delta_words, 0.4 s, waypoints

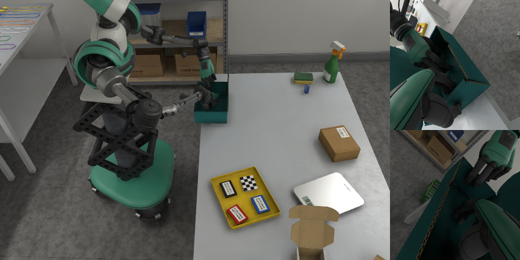R 8 1150 1321, 15 99 1, 15 -3 99, 44, tips 14 24 123, 23 87 125, 6 79 125, -10 40 64, -21 39 59. L 13 1118 1484, 31 95 4, 8 -7 99, 10, tips 17 -41 120, 23 -67 124, 6 -65 123, -10 -41 57, -22 -41 52. Base. Camera 1917, -4 70 72, 100 6 0

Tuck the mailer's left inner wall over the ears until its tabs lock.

R left 3 down 15 near 6 tipnear 1 tipleft 1 open 8t502490502i501496500m500500500r500500499l500500499 L right 4 down 2 near 3 tipnear 1 close 9t503472486i498515496m500515494r499499498l500500500 B500500500
